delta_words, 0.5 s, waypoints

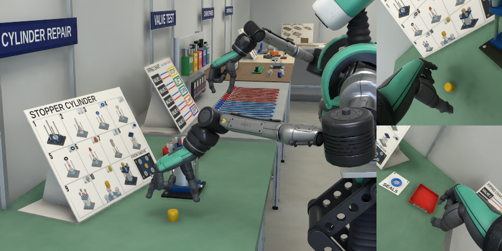R 113 294 1867, 0 100 0, -98 0 21, 23, tips 15 20 124, 15 73 125, 6 44 75, -10 40 66, -22 39 60. L -37 462 1279, 0 100 1, 98 0 -20, 72, tips 16 11 123, 16 -106 124, 6 -44 77, -10 -40 66, -21 -39 59. Base. Camera 525, 0 22 98, 100 0 0

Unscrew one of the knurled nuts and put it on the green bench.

R right 0 close 1t500500500i500499500m501500500r500500500l500500500 L right 2 up 42 away 4 cw 15 close 24t500483501i500515502m500501498r500500500l501500500 B500500500
